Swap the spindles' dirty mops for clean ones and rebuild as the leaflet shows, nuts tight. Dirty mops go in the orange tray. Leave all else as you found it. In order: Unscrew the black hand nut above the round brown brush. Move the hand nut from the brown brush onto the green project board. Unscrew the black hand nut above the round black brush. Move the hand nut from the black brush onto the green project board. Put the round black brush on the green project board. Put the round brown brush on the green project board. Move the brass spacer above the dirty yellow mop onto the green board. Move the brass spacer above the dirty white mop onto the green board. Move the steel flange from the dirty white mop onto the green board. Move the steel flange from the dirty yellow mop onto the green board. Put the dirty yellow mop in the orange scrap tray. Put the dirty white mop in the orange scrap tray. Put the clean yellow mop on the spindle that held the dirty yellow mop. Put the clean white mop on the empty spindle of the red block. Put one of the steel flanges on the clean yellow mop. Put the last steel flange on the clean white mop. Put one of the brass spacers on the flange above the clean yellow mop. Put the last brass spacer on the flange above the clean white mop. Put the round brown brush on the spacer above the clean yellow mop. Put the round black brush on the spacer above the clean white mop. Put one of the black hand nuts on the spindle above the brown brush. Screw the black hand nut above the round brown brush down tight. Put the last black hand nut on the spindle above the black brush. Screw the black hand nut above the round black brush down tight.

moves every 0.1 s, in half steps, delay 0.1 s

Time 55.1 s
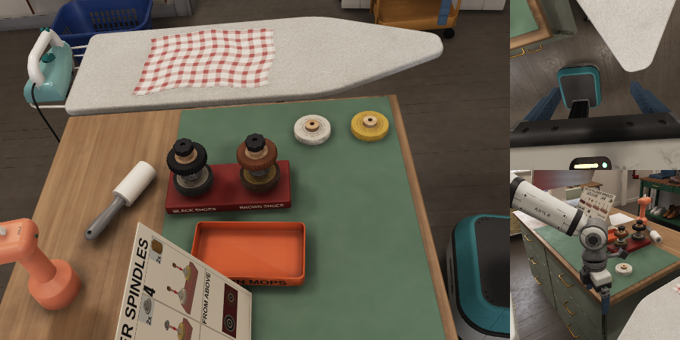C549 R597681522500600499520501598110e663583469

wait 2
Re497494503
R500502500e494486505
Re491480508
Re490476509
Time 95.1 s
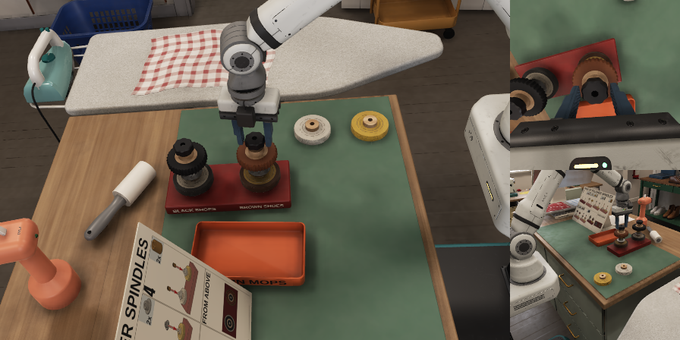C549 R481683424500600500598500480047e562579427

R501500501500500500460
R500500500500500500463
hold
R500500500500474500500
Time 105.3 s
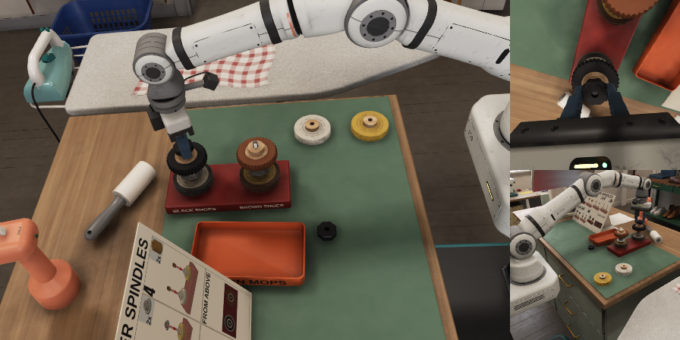C549 R443685425500600500538500408036e535613427

R501498499500384500500
R501498499500378500500
R501498499500378500500
R501498499501378499500
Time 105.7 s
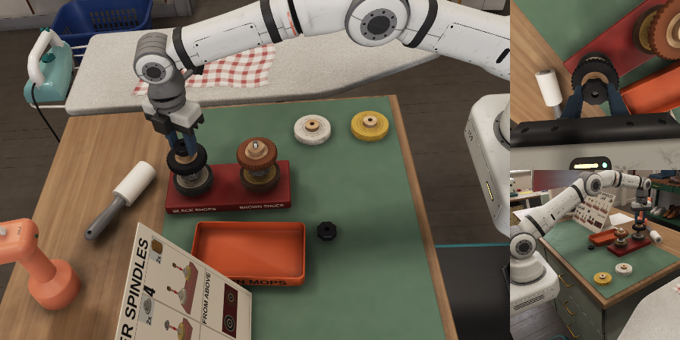C549 R443685425500600500591500459036e535613427

R500498500501378499500
R500498500501378499500
R500498500501380499500
R500498500503380500500
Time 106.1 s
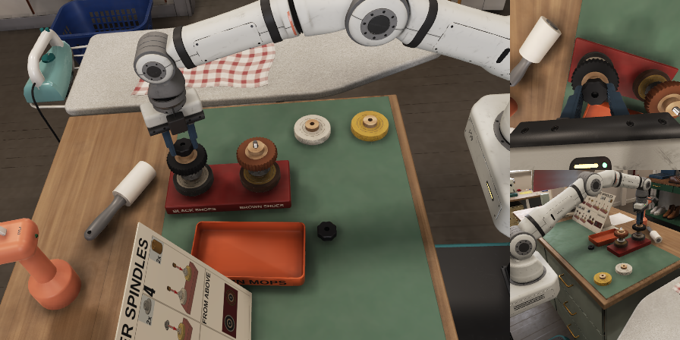C549 R443685425500600499590501544036e535613428

R500498500503378500500
R500498500503378500500
R500498500503378500500
R500498500503378500500
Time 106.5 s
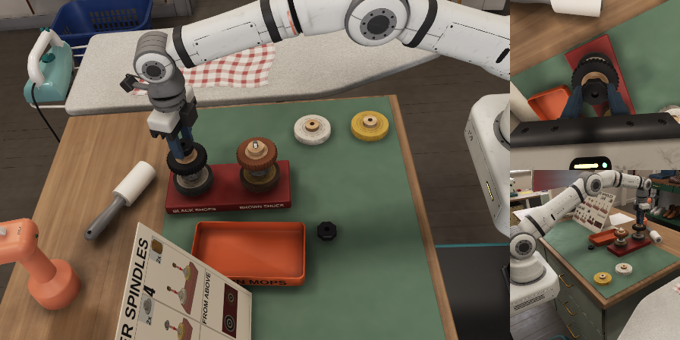C549 R443685425500600499524501597036e535613428

R500498500504378502500
R500498500504378502500
R500498500504378502500
R500498500503378503500
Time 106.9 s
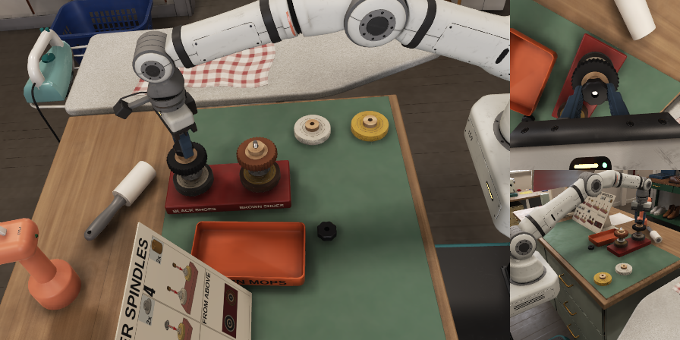C549 R443685425501600499441501580036e535614428

R500498500503380503500
R500498500503380503500
R500498500503378503500
R500498500503378503500
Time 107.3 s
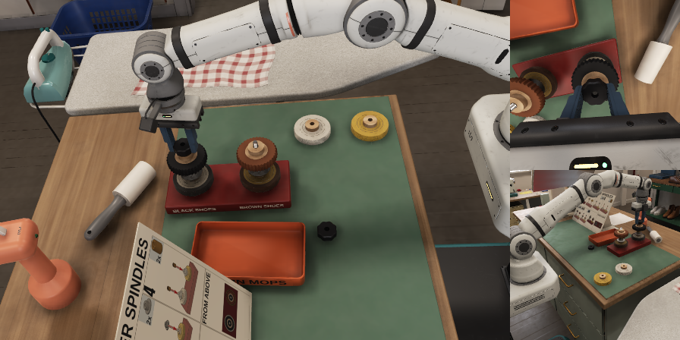C549 R443685425501600499400501506036e535614428

R500498500501378501500
R500498500500378503500
R500498500500378503500
R500498500500386503500
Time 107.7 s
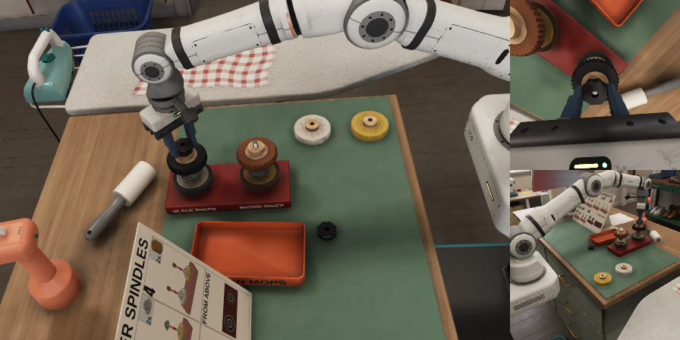C549 R443685425501600500432500427036e535614427

R500498500500428503500
R500498500500472503500
hold
hold
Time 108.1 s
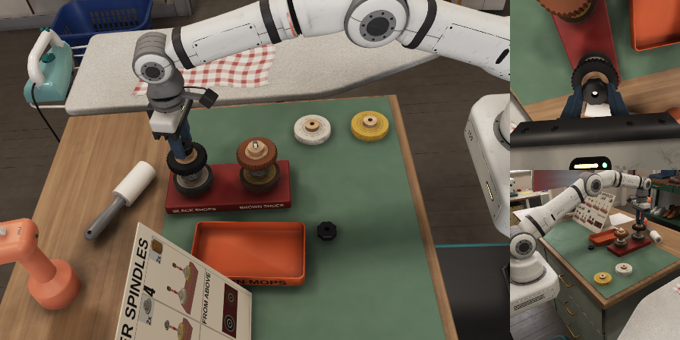C549 R443685425500600500479500402036e535613427

R500498500499500501511
hold
hold
hold
R500500500500508500500
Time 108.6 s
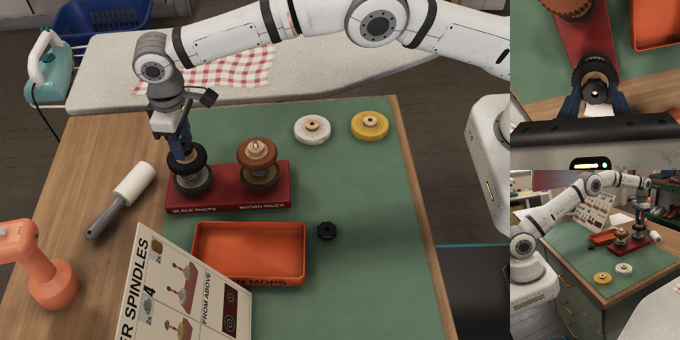C549 R443685425500600500479500402047e535613427

R500500500500548500500
R500500500500590500500
R500498500500612503500
R500500500500616503500
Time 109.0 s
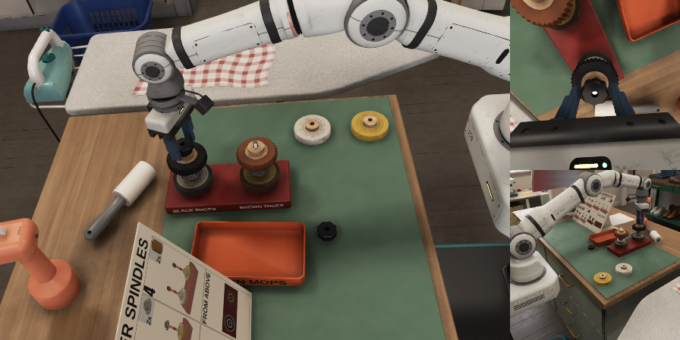C549 R443685425500600500449500414047e535614427

R501500499499616501500
R503500500499618499500
R501500501500618500500
R500500500500616500500
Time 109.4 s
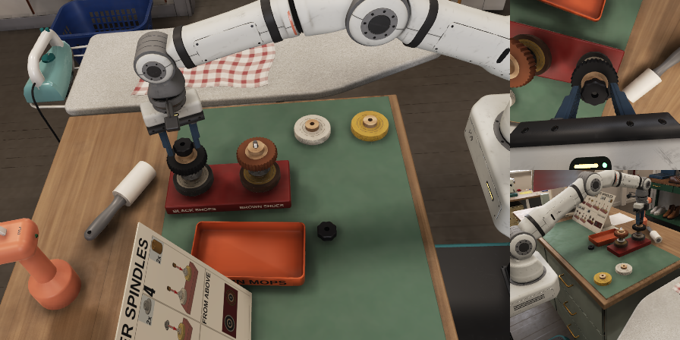C549 R443685425500600500402500481047e535613427

R500498500499616501500
R500500500499618501500
R500500500500618500500
R501500499500616500500
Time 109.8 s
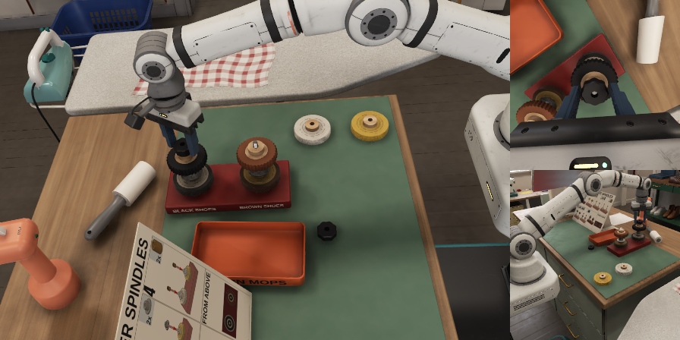C549 R443685425499600500421500561047e535613427

R500500500499616501500
R501498501499616501500
R501498501499618501500
R500500500500618500500
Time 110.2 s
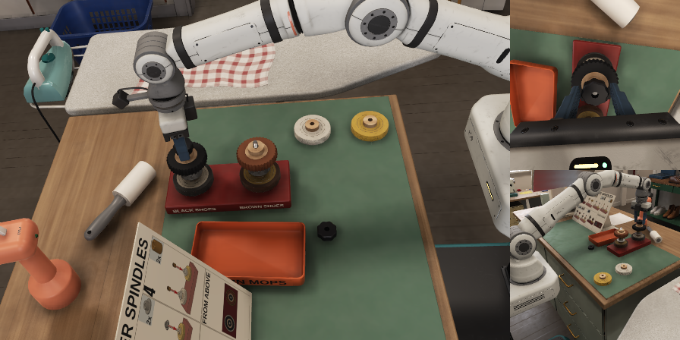C549 R443685425500600500492500600047e535613427

R501500499500616500500
R501500499499616501500
R500498500499618501500
R501498501499618501500
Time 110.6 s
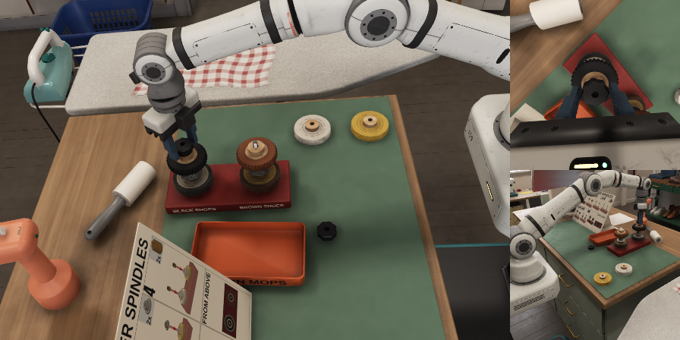C549 R443685425500600500570500572047e535613427

R500500500499616501500
R500498500499616501500
R500500500499618501500
R500500500500618500500
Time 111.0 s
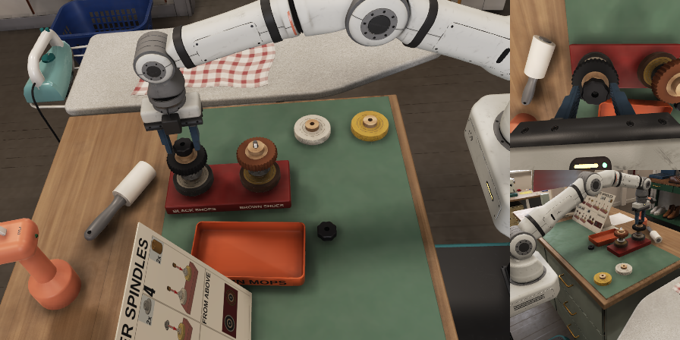C549 R443685425500600500600500496047e535613427

R500500500500616500500
R500500500499608501500
R500498500499570501500
R501498501500528500500
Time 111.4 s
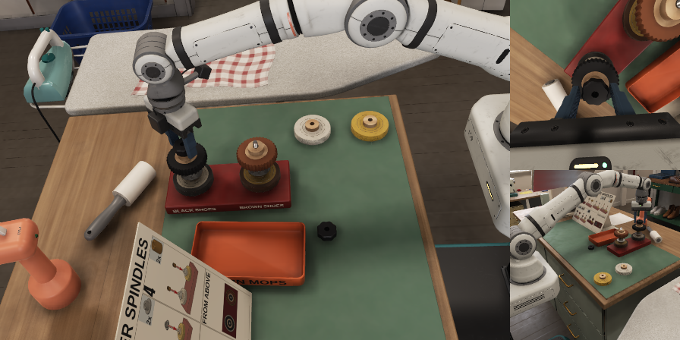C549 R443685425500600500564500423047e535613427

hold
hold
R501498499500498500460
R501498499500500500460
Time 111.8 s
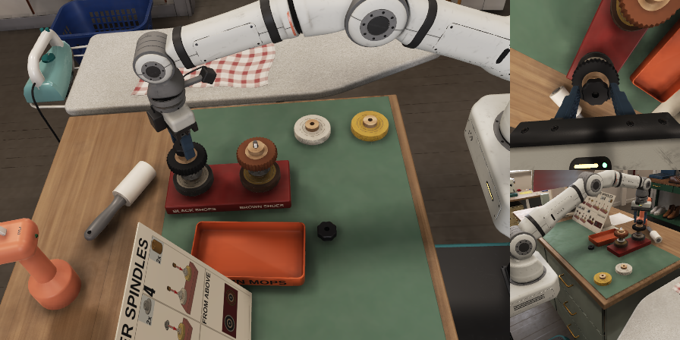C549 R443685425500600500554500416047e535613427

R500500500500500500460
R500500500500500500460
R500500500500500500463
hold
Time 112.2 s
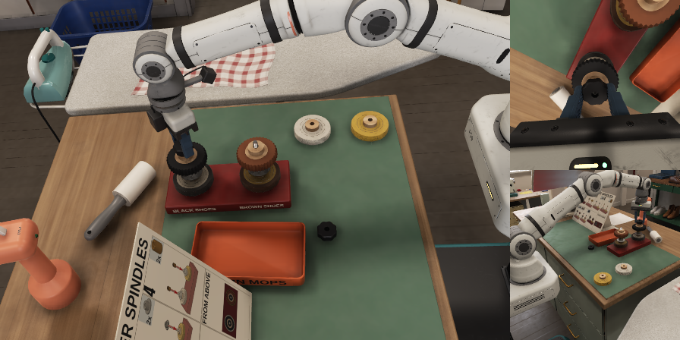C549 R443685425500600500554500416036e535613427

R500500500500492500500
R500500500500452500500
R500500500500410500500
R500500500500388500500
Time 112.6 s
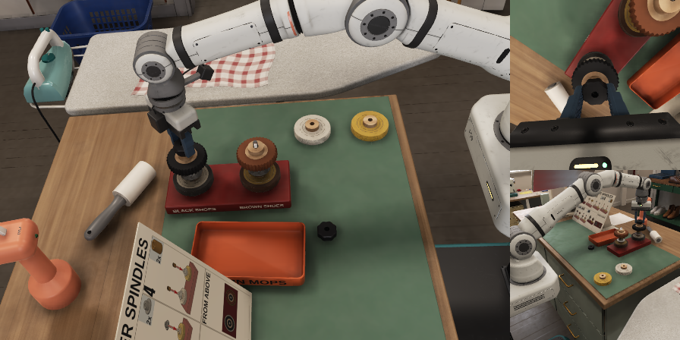C549 R443685425500600500572500430036e535613427

R500500500501384499500
R500500500501384499500
R500500500501382499500
R500500500501382499500
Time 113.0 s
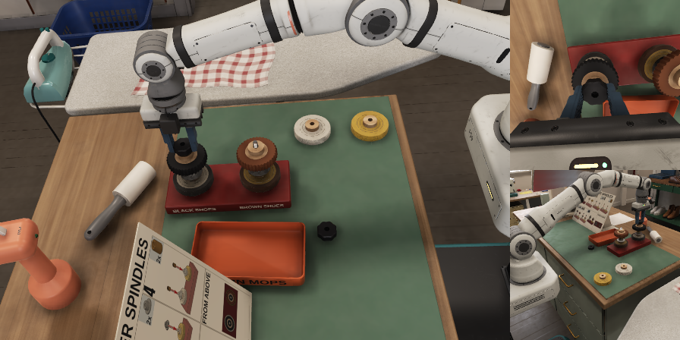C549 R443685425500600499600500506036e535613428

R500500500503382500500
R500500500503384500500
R500500500503384500500
R500500500503382500500
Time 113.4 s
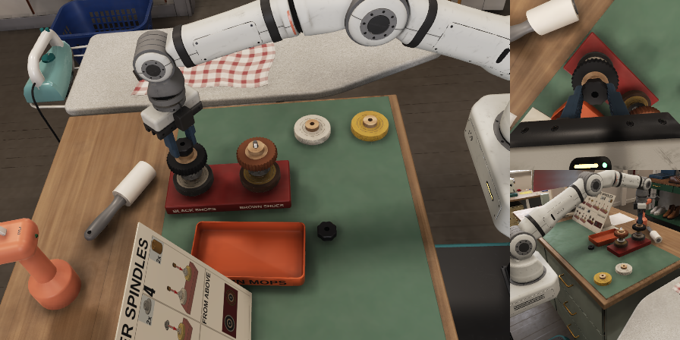C549 R443684425500600499561501579036e535613428

R500500500503382500500
R500500500503382500500
R500500500503384500500
R500500500504384502500
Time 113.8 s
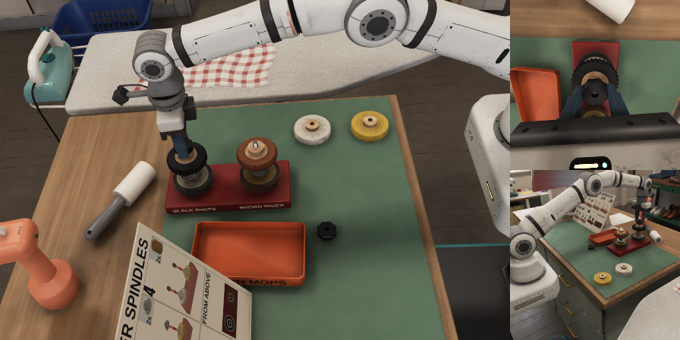C549 R443684425500600499481501598036e535614428

R500500500504382502500
R500500500503382503500
R500500500503382503500
R500500500503384503500
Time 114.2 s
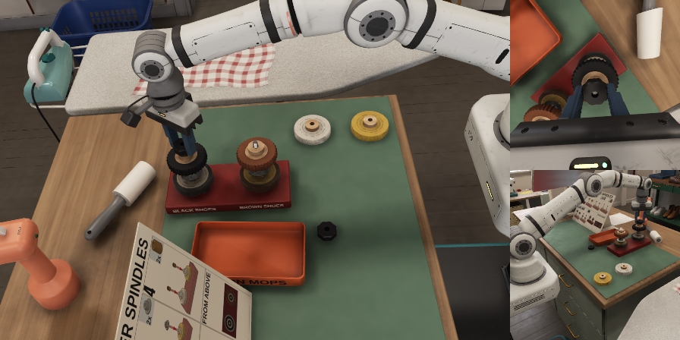C549 R443684425501600499414501551036e535614428

R500500500503384503500
R500500500501382501500
R500500500501382501500
R500500500501382501500
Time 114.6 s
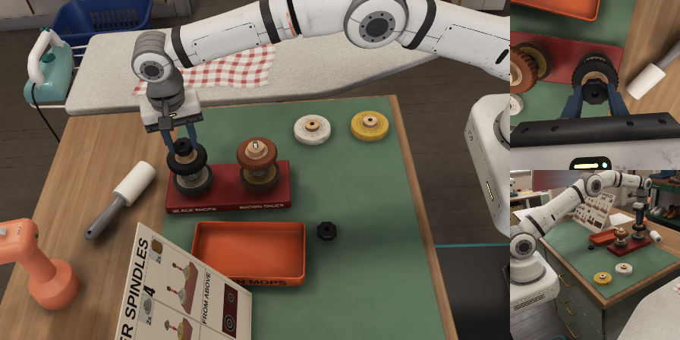C549 R443684425501600500405501469036e535614427

R500500500501384501500
R500500500501384501500
R500500500500390503500
R500500500500430503500
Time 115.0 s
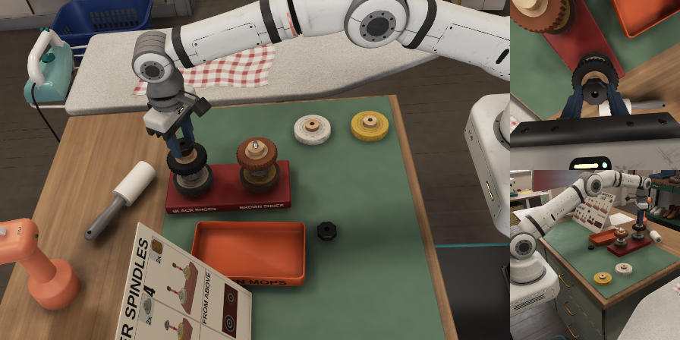C549 R443684425501600500459500409036e535614427

R500500500501472501500
hold
hold
R500500500499502501511
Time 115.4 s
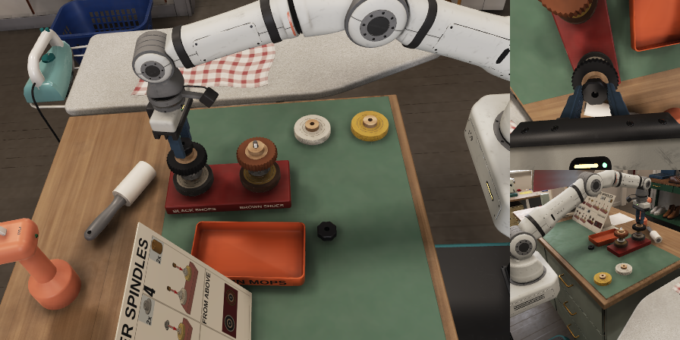C549 R443684425500600500480500402036e535613427

hold
hold
R500498500501500501500
R500498500501508501500
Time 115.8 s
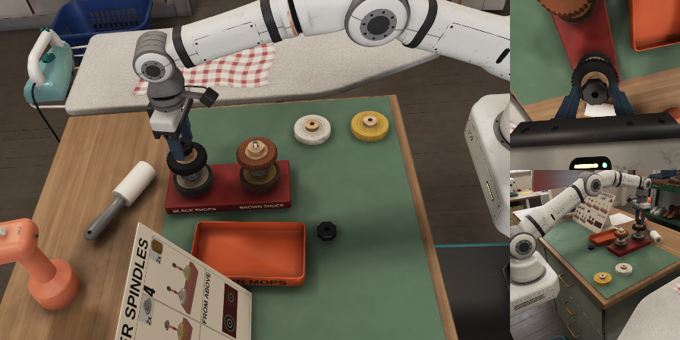C549 R443684425500600499479500402047e535613428

R500500500500546500500
R500500500499590501500
R500500500499612501500
R500498500500616500500
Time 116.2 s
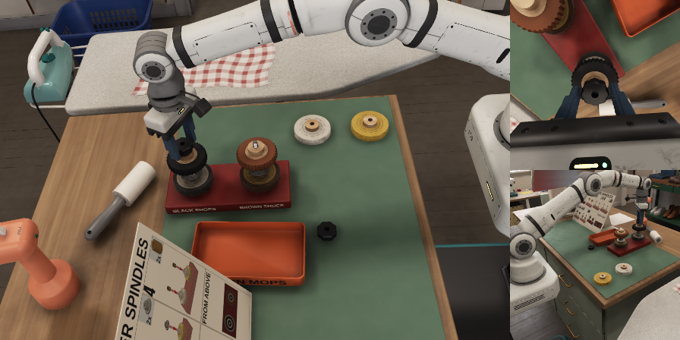C549 R443685425500600500449500414047e535613427

R501500501500618500500
R500500500500618500500
R500498500499616501500
R500498500499616501500
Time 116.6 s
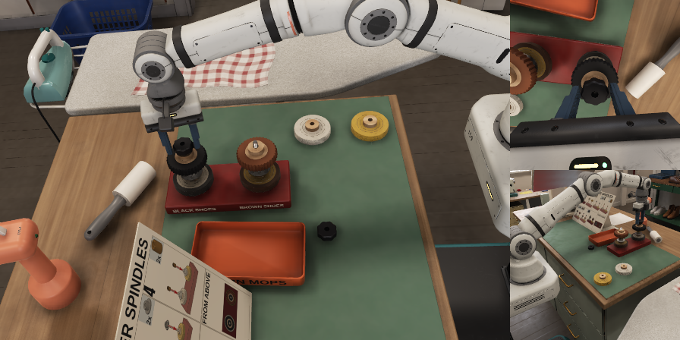C549 R443684425500600500400500491047e535613427

R500500500500618500500
R501500499500618500500
R501500499499616501500
R501498501499616501500
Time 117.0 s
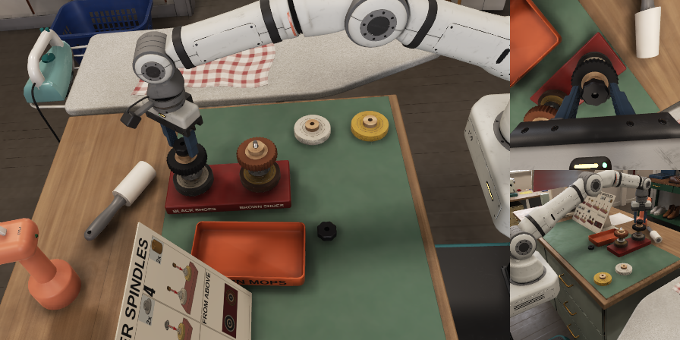C549 R443685425500600500427500569047e535613427

R501498501500616500500
R500500500500618500500
R500500500499618501500
R501500501499616501500
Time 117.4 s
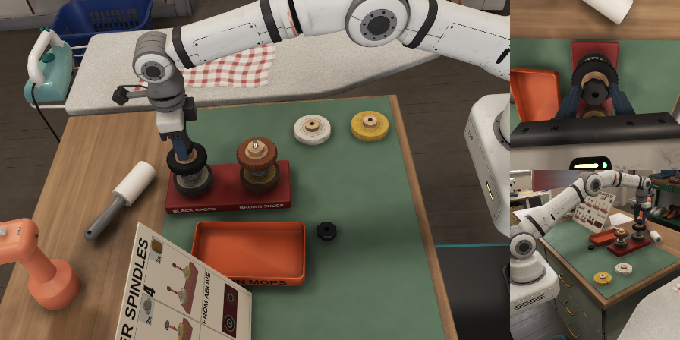C549 R443684425500600500503500600047e535613427

R501498501499616501500
R500500500499616501500
R500500497499618501500
R501500499500618500500
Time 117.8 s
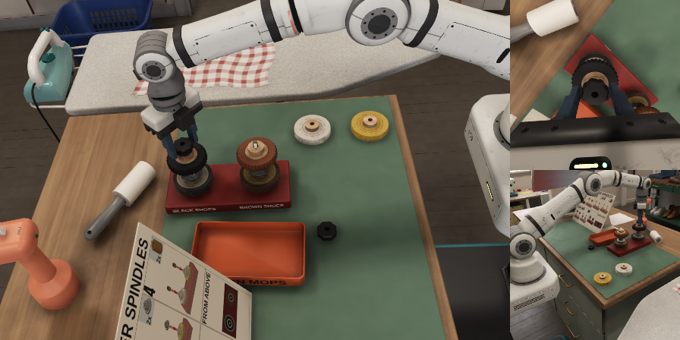C549 R443684425499600500577500564047e535613427

R500500500500616500500
R500500500499616501500
R501498501499618501500
R501498501499618501500
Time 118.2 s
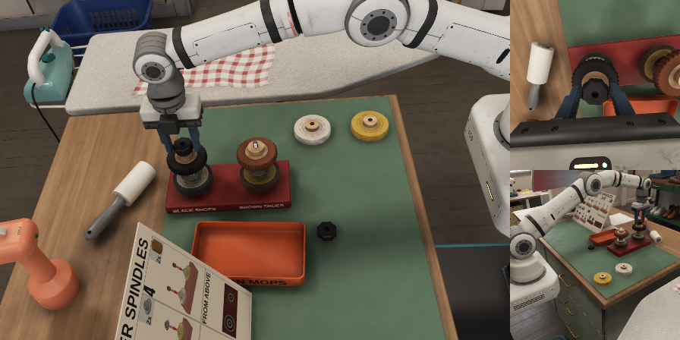C549 R443684425500600500599500485047e535613427

R500500500499616501500
R500500500499608501500
R500498500500570500500
R500498500500528500500
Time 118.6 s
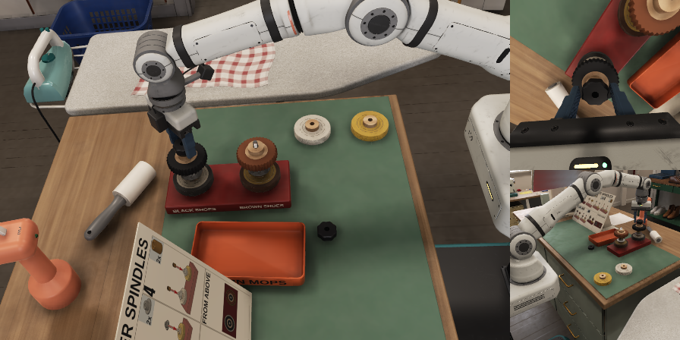C549 R443684425500600500559500419047e535613427

hold
hold
R501500499500500500460
R501500499500500500460
R500500500500500500460
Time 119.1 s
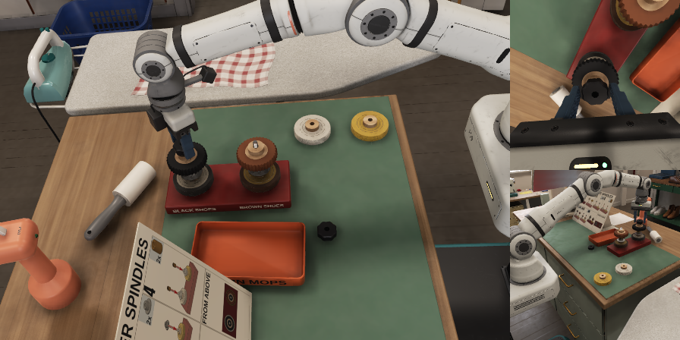C549 R443684425500600500554500416047e535613427

hold
R501500501500500500463
hold
R501500501500492500500
